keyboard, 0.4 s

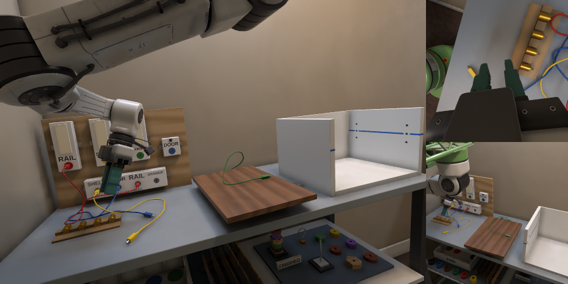R -309 181 543, -26 90 -34, -73 5 68, 26. Base. Camera 305, -1 14 99, 100 10 0

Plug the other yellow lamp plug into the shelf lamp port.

> d50 f32 s30 i1 q21 j2
